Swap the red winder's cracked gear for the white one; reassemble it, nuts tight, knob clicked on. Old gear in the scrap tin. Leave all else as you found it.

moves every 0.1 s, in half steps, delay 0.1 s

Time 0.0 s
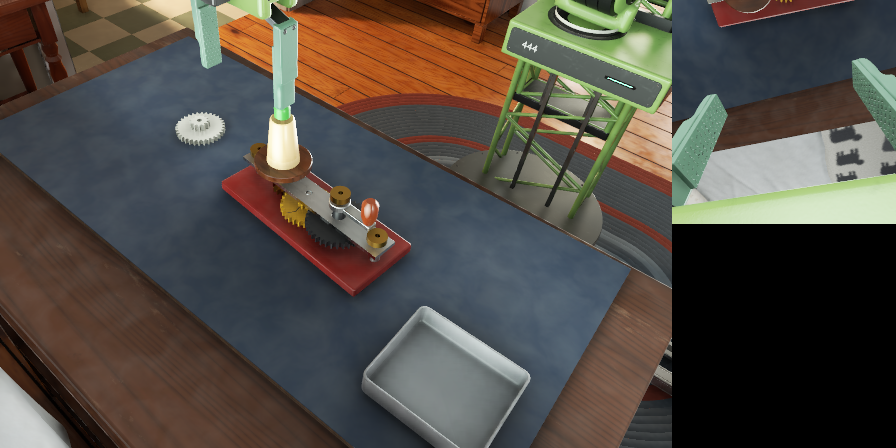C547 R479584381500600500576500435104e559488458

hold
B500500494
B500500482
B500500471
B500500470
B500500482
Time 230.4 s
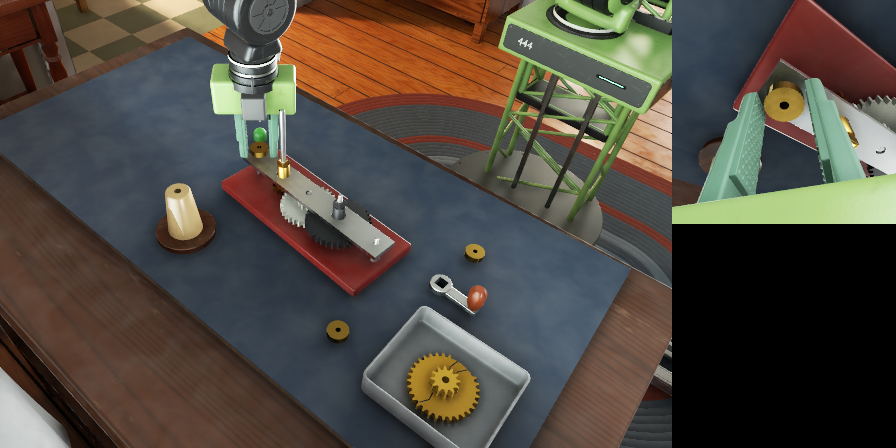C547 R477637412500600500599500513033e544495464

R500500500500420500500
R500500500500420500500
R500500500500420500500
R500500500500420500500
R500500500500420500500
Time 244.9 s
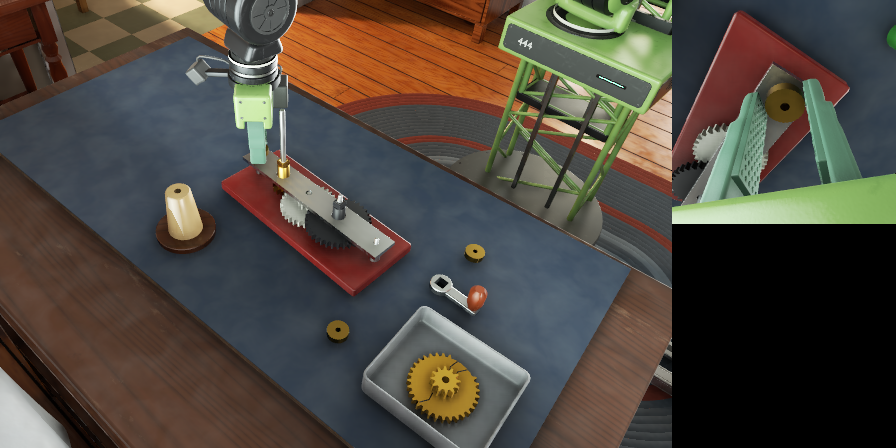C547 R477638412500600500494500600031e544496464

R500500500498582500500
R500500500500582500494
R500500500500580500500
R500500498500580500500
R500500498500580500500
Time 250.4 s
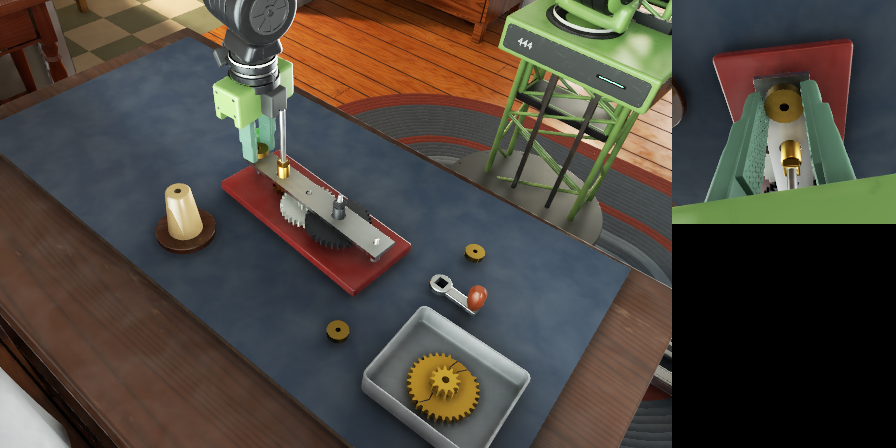C547 R477638413500600500565500576027e544496464

R500500498500580500500
R500500498500580500500
R500500498500580500500
R498500498500580500500
R498500498500544500510
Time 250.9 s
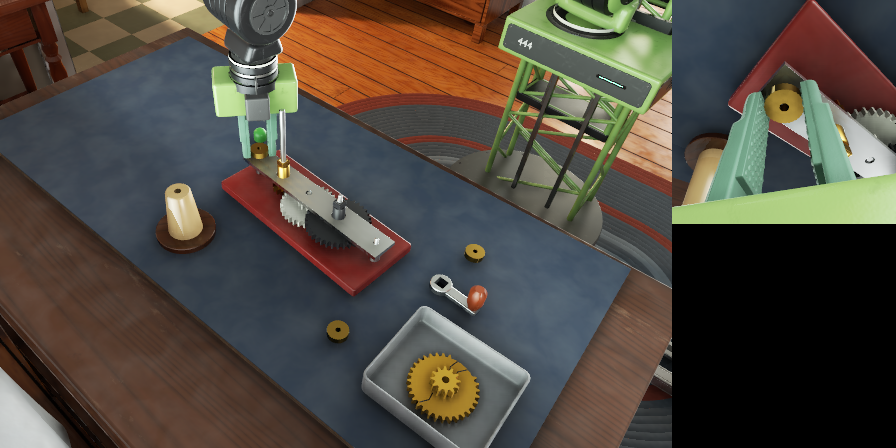C547 R477638413500600500599500510027e544496464

R498500498500480500507
R498500498500436500500
R500500500500420500500
R502500500498418500500
R500500500498420500500
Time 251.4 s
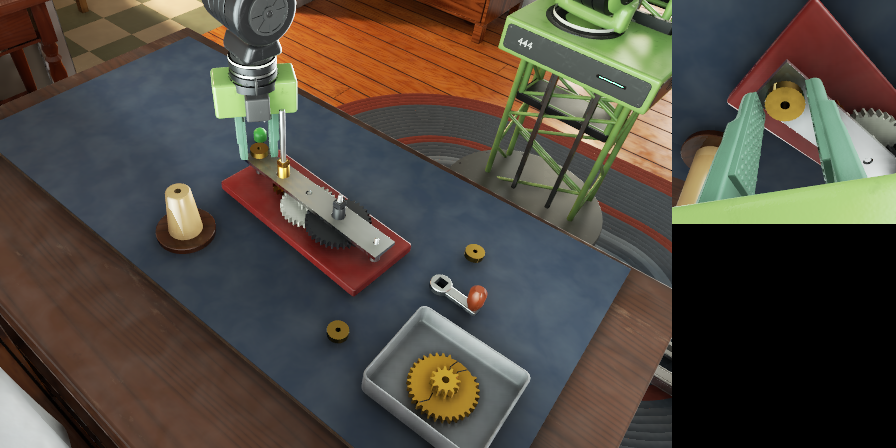C547 R477638412500600501596500528034e544496464

R500500502500420500500
R500500500500420500500
R500500500500420500500
R500500500500420500500
R500500500500420500500
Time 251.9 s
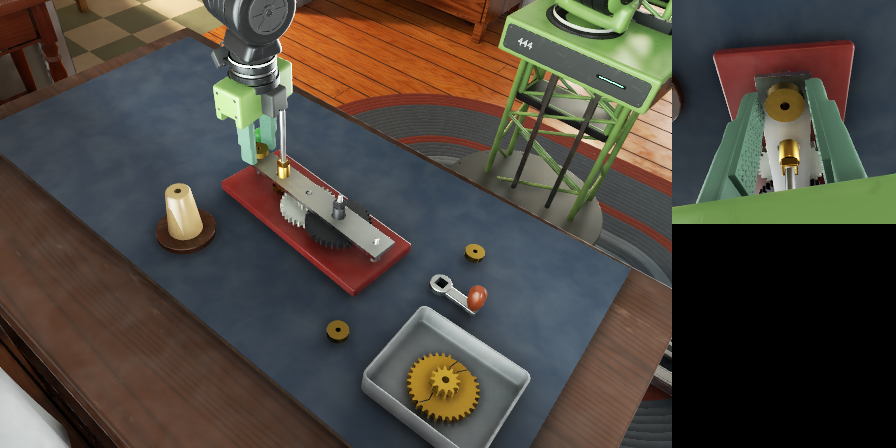C547 R477638412500600500550500587034e544496464

R500500500500420500500
R500500500500426500500
R500500500500454500500
hold
hold
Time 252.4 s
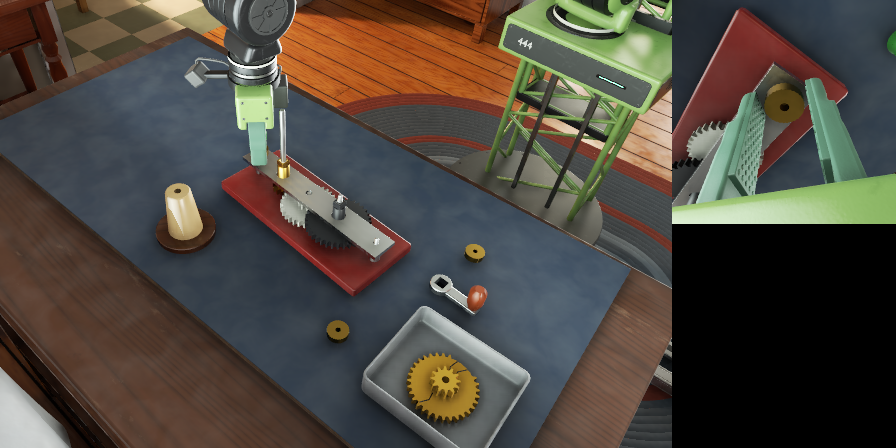C547 R477638412500600500487500599034e544496464

R500500500500500500500
hold
R500500500500506500490
R500500500500534500500
R500500500500564500500
R500500500500578502500
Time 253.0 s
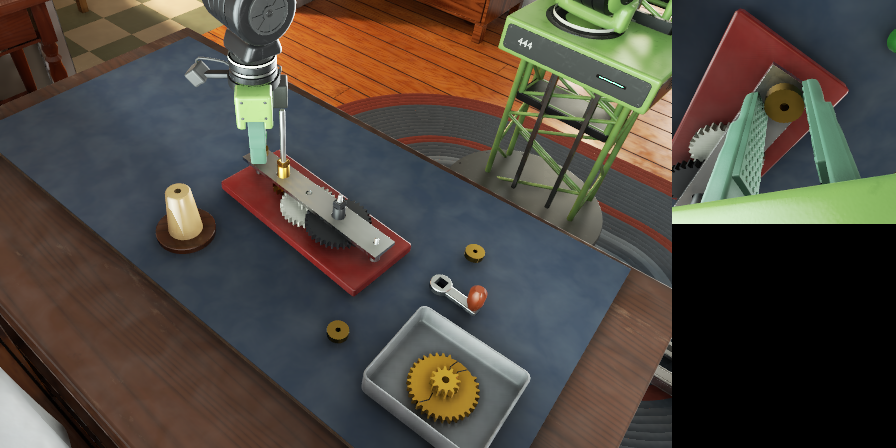C547 R477638412500600500491500600030e544496464

R500500500500580502500
R500500500500580500495
R500500500500580500500
R500500498500580500500
R500500498500580500500
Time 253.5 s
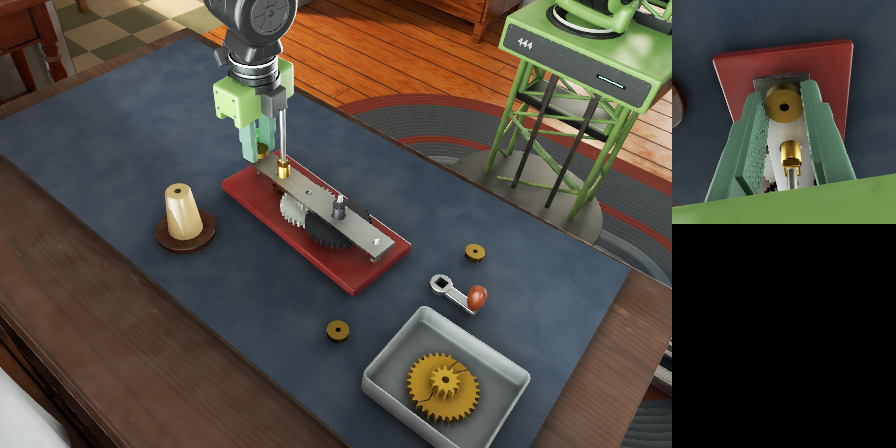C547 R477638413500600500566500575027e544496464

R500500498500580500500
R500500498500580500500
R500500498498580500500
R500500498498580500500
R498500500500544500510
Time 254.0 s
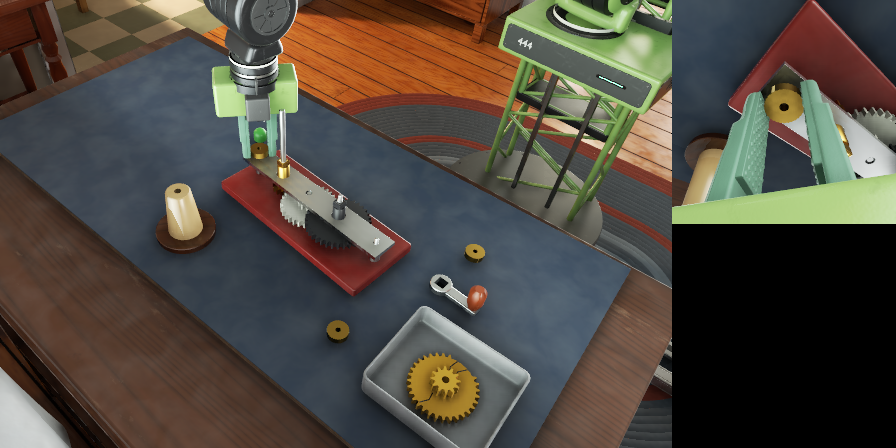C547 R477638412500600500599500510027e544496464

R498500500500480500507
R500500500500436500500
R502500500500420500500
R500500500500418500500
R500500500500420500500
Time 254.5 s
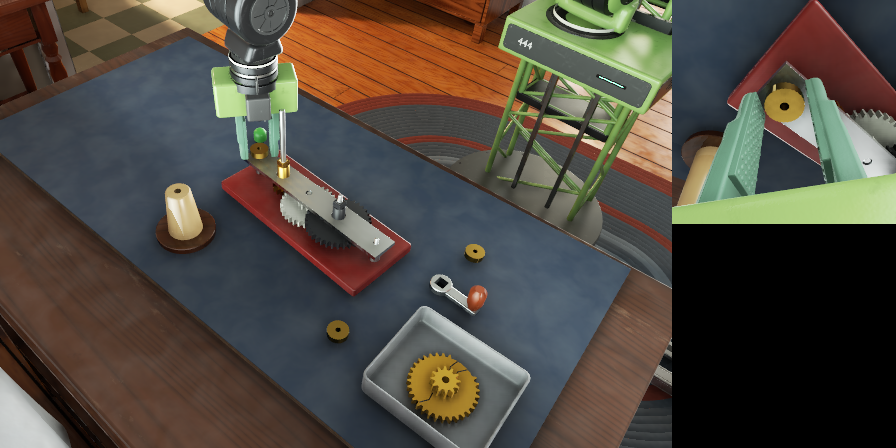C547 R477638412500600500596500528034e544496464

R500500500500420500500
R500500500500420500500
R500500500500420500500
R500500500500420500500
R500500500500420500500
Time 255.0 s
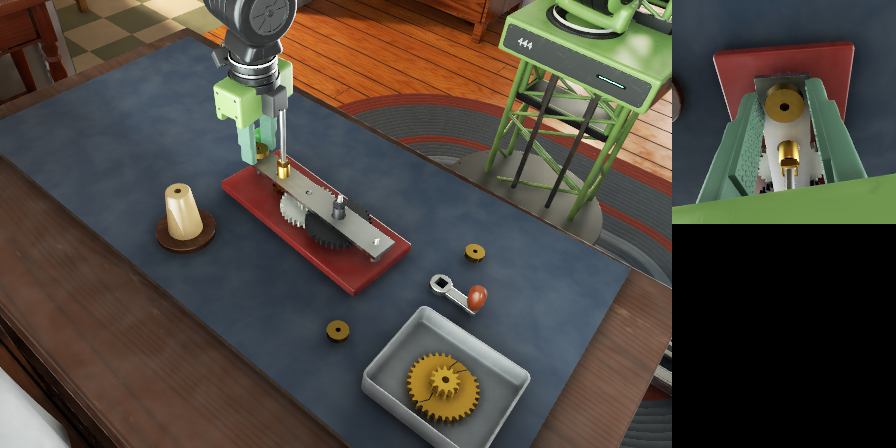C547 R477638412500600500557500582034e544496464

R500500500500420500500
R500500500500432500490
R500500500500488500500
R500500500500546500500
R500500500500574500500
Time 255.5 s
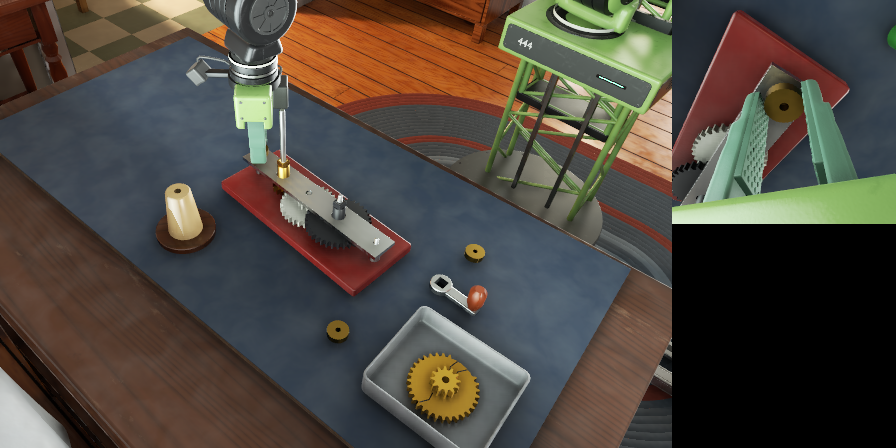C547 R477638412500600500498500600028e544496464

R500500500500580500500
R500500500500582500494
R500500500500582500500
R500500500500580500500
R500500500500580500500
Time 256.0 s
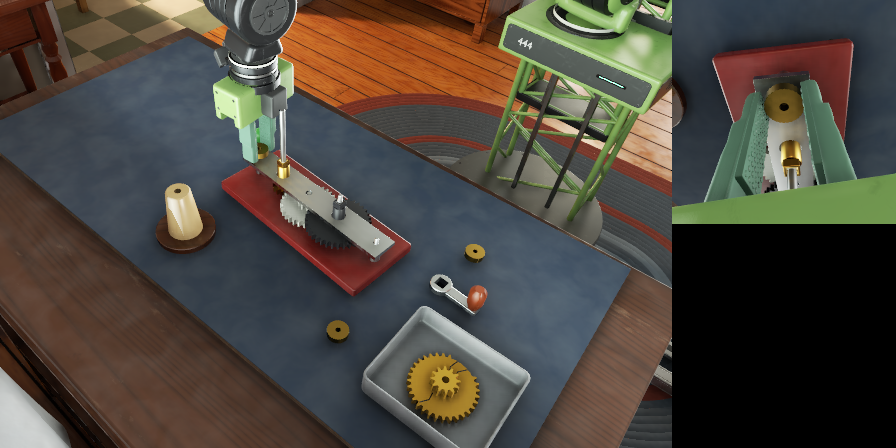C547 R477638412500600500566500575027e544496464

R500500500500580500500
R500500500500580500500
R500500500500580500500
R500500498500580500500
R500500498500544500510
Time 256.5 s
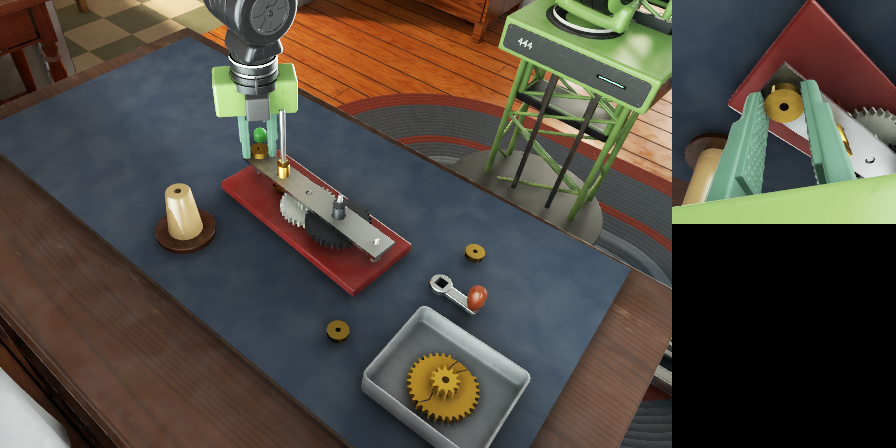C547 R477638413500600500600500510027e544496464

R498500500500480500506
R500500500500434500500
R500500500500420500500
R500500500500420500500
R500500500500420500500
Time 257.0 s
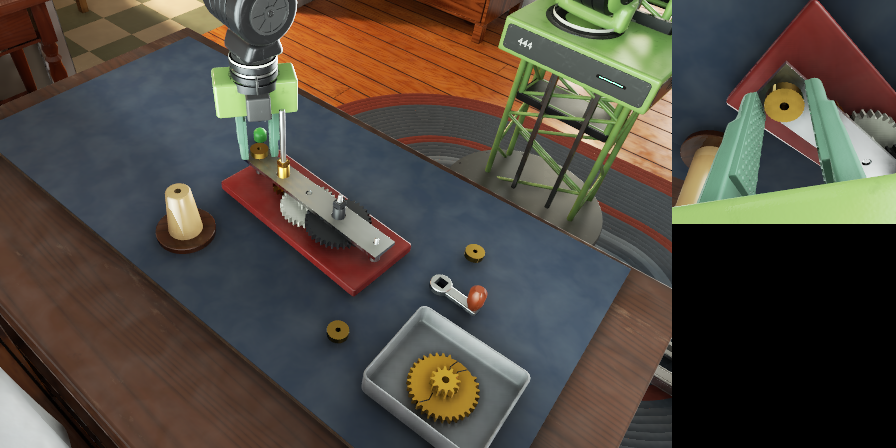C547 R477638412500600500596500529033e544496464

R500500500500420500500
R500500500500420500500
R500500500500420500500
R500500500500420500500
R500500500500420500500
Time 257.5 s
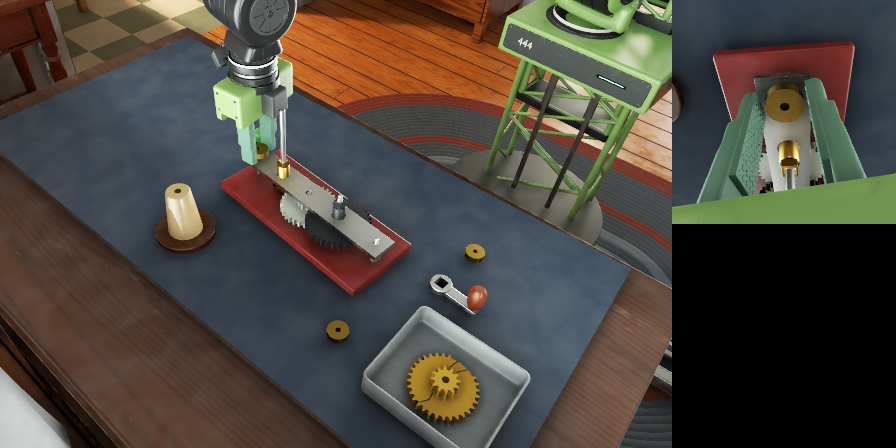C547 R477638412500600500550500587033e544496464

R500500500500420500500
R500500500500432500491
R500500500500488500500
R500500500500546500500
R500500500500574500494
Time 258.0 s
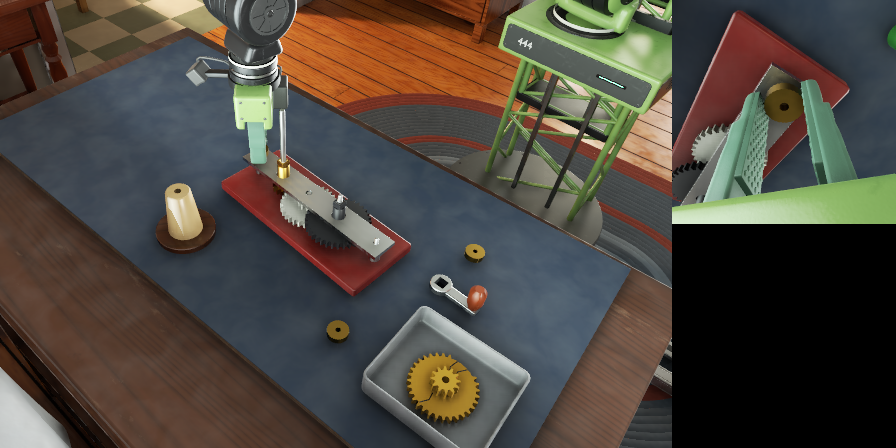C547 R477638412500600500498500600028e544496464

R500500500500582500500
R500500500500582500500
R500500500500580500500
R500500500500580500500
R500500500500580500500
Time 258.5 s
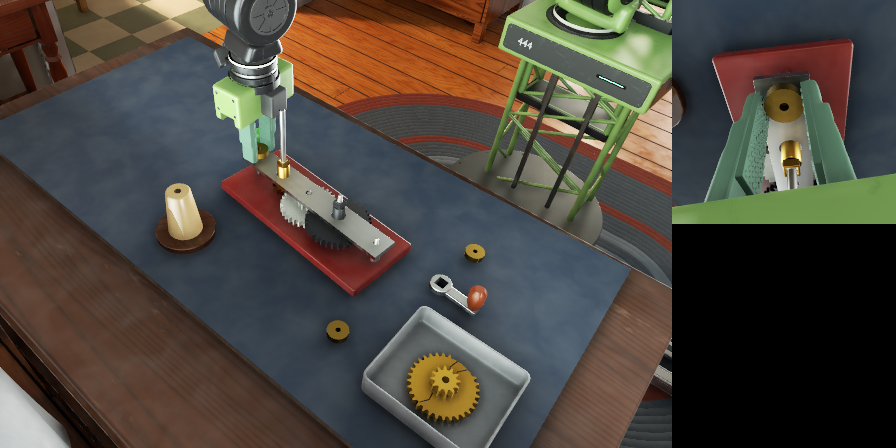C547 R477638412500600500566500576027e544496464

R500500500500580500500
R500500498500580500500
R500500498500580500500
R498500500500582500500
R500500502500546500510
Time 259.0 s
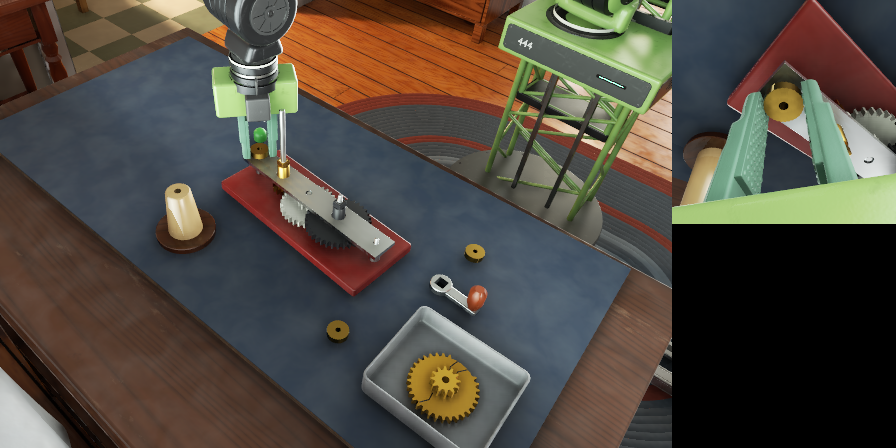C547 R477638412500600500599500511028e544496464

R500500500500480500506
R500500500500436500500
R500500500500422500500
R500500500500420500500
R500500500500420500500
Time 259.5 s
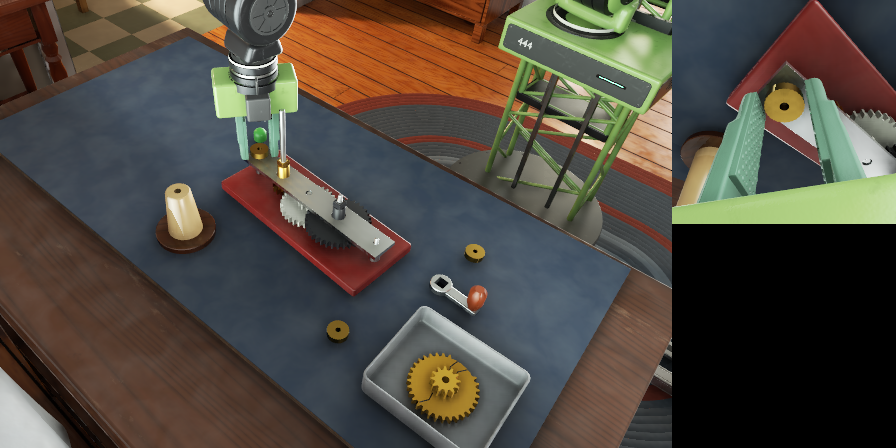C547 R477638412500600500596500528033e544496464

R500500500500420500500
R500500500500420500500
R500500500500420500500
R500500500500420500500
R500500500500420500500
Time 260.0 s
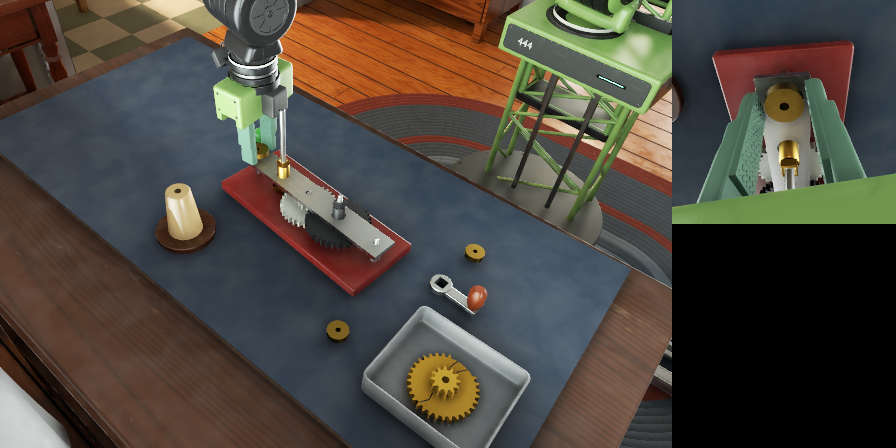C547 R477638412500600500550500586033e544496464

R500500500500420500500
R500500500500430500467
R500500500500486500500
R500500500500548500500
R500500500500576500500
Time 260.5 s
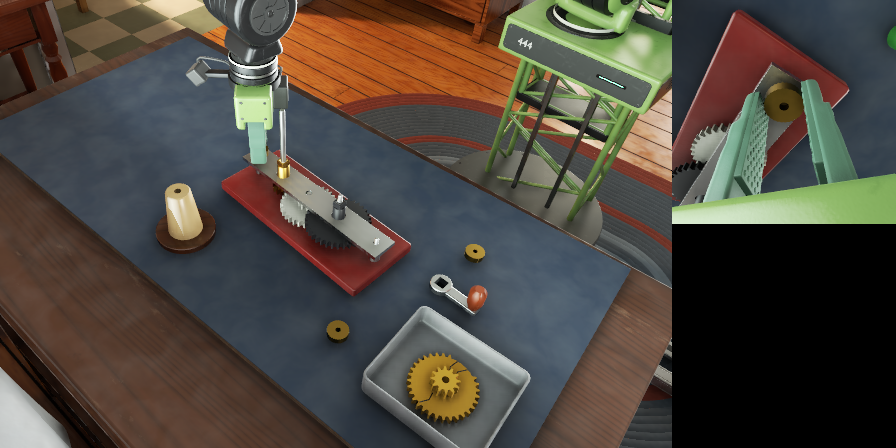C547 R477638412500600500498500600028e544496464

R500500500500580500500
R500500500500582500500
R500500500500584500500
R500500500500584500500
R500500500500582500500
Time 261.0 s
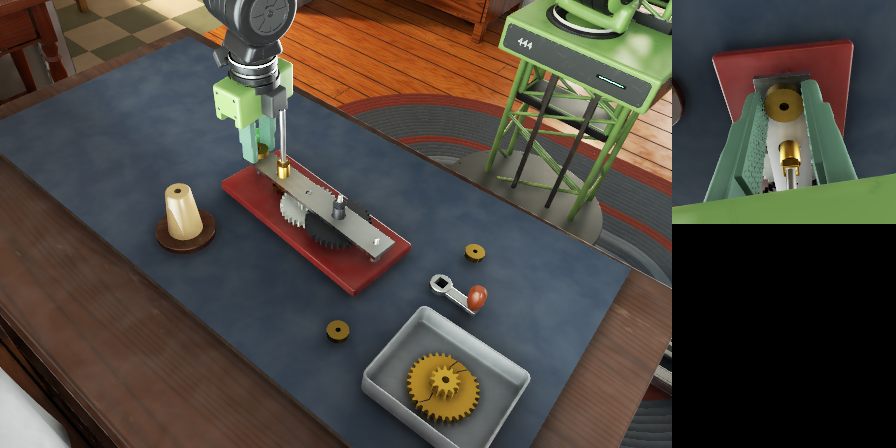C547 R477638412500600500565500576027e544496464

R500500500500582500500
R500500500500584500500
R500500500500582500500
R500500500500582500500
R500500498500566500500
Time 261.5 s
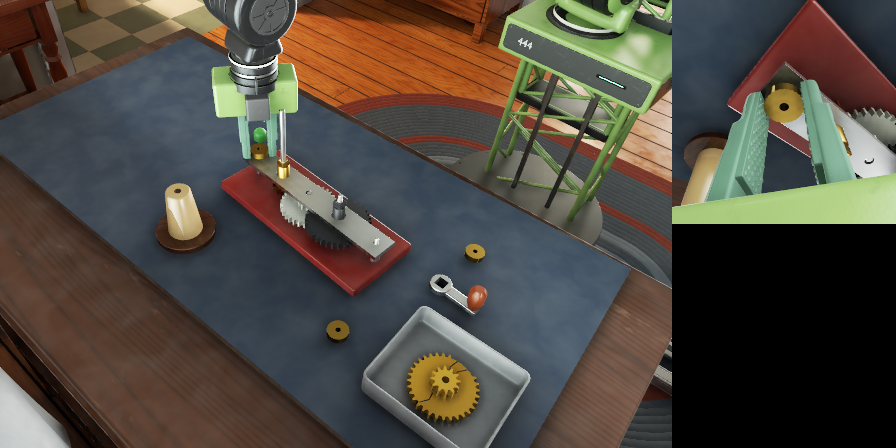C547 R477638413500600500599500512027e544496464

R498500500500534500500
R498500500
hold
R500500500
R500500500500500500510
R500500500500500500508
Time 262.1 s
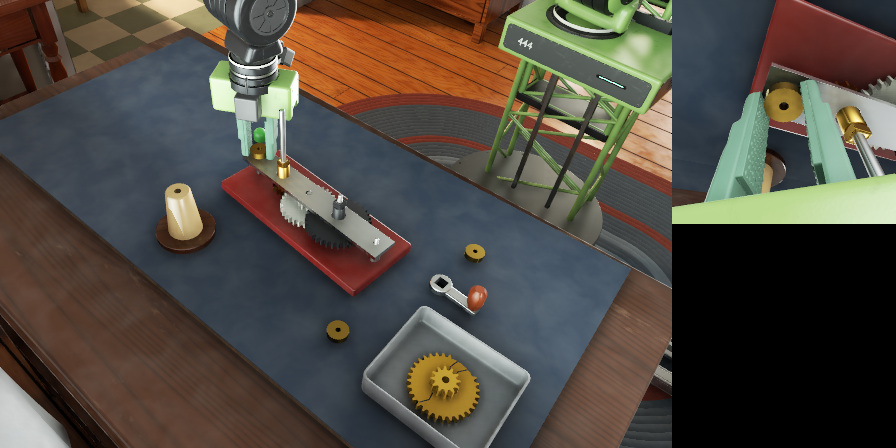C547 R477638412500600500598500482027e544496464

hold
hold
hold
hold
R500476500
R500450500
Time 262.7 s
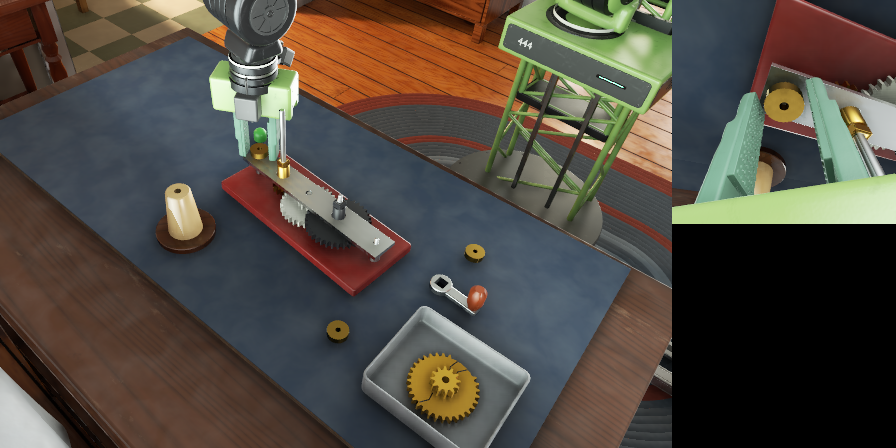C547 R477638412500600500598500482035e544496464

R500424500
R500416500
R500408500
R500408500
R500412500
